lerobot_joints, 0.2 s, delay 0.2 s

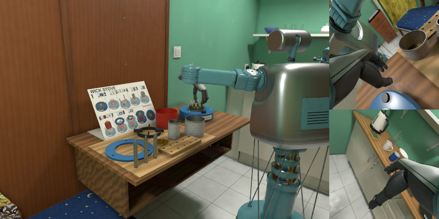R joints 72 99 -38 113 78 -84 44, 424 -521 283, 0 0 -100, 88 -48 0, 96, tips 15 -12 123, 21 106 124, 4 106 125. L joints 119 78 -108 101 125 -110 -121, 344 410 165, 0 0 -100, 85 53 0, 30, tips 15 -24 124, 21 -69 126, 4 -70 125. Torso joints 243. Base. Camera -1010 933 538, 94 -21 -29, -21 -98 2
{"right_j1.pos": 72.2, "right_j2.pos": 98.9, "right_j3.pos": -37.8, "right_j4.pos": 113.1, "right_j5.pos": 77.6, "right_j6.pos": -83.9, "right_j7.pos": 43.9, "right_grip.pos": 100, "right_thumb_x.pos": 15.0, "right_thumb_y.pos": -12.0, "right_thumb_z.pos": 123.1, "right_index_x.pos": 21.2, "right_index_y.pos": 105.6, "right_index_z.pos": 124.3, "right_middle_x.pos": 4.0, "right_middle_y.pos": 106.3, "right_middle_z.pos": 125.3, "left_j1.pos": 119.4, "left_j2.pos": 78.2, "left_j3.pos": -108.4, "left_j4.pos": 101.1, "left_j5.pos": 124.8, "left_j6.pos": -110.2, "left_j7.pos": -120.6, "left_grip.pos": 32, "left_thumb_x.pos": 15.1, "left_thumb_y.pos": -24.1, "left_thumb_z.pos": 124.3, "left_index_x.pos": 21.0, "left_index_y.pos": -69.4, "left_index_z.pos": 125.6, "left_middle_x.pos": 4.2, "left_middle_y.pos": -69.8, "left_middle_z.pos": 125.2, "t1.pos": 243.1, "forward.pos": 0.0, "left.pos": 0.0, "turn_left.pos": 0.0}

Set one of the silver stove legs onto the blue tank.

{"right_j1.pos": 72.2, "right_j2.pos": 98.8, "right_j3.pos": -37.7, "right_j4.pos": 113.1, "right_j5.pos": 77.6, "right_j6.pos": -84.0, "right_j7.pos": 43.9, "right_grip.pos": 100, "right_thumb_x.pos": 15.0, "right_thumb_y.pos": -12.0, "right_thumb_z.pos": 123.1, "right_index_x.pos": 21.2, "right_index_y.pos": 105.6, "right_index_z.pos": 124.3, "right_middle_x.pos": 4.0, "right_middle_y.pos": 106.3, "right_middle_z.pos": 125.3, "left_j1.pos": 121.9, "left_j2.pos": 92.8, "left_j3.pos": -104.9, "left_j4.pos": 102.9, "left_j5.pos": 125.1, "left_j6.pos": -112.8, "left_j7.pos": -110.8, "left_grip.pos": 32, "left_thumb_x.pos": 15.3, "left_thumb_y.pos": -24.1, "left_thumb_z.pos": 124.4, "left_index_x.pos": 20.8, "left_index_y.pos": -69.6, "left_index_z.pos": 124.8, "left_middle_x.pos": 4.2, "left_middle_y.pos": -69.9, "left_middle_z.pos": 125.1, "t1.pos": 243.1, "forward.pos": 0.0, "left.pos": 0.1, "turn_left.pos": 0.0}
